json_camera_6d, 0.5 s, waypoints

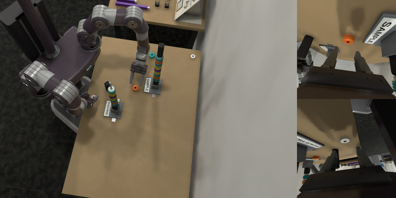R -348 -19 1624, 22 -34 92, -94 -34 10, 60. L -79 -101 1659, -22 90 38, 96 26 -6, 52. Base. Camera 1568, 4 -38 -93
{"right": {"position": [-0.348, -0.019, 1.624], "rotation": [-0.274, 0.878, 0.392, -0.937, -0.335, 0.096], "gripper": 0.060}, "left": {"position": [-0.079, -0.101, 1.659], "rotation": [0.152, -0.355, 0.922, 0.963, 0.262, -0.058], "gripper": 0.052}, "base": [0.000, 0.000, 0.000]}

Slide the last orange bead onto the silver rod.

{"right": {"position": [-0.348, -0.019, 1.624], "rotation": [-0.274, 0.878, 0.392, -0.937, -0.335, 0.096], "gripper": 0.060}, "left": {"position": [-0.078, -0.098, 1.670], "rotation": [0.148, -0.362, 0.920, 0.966, 0.251, -0.056], "gripper": 0.052}, "base": [0.000, 0.000, 0.000]}
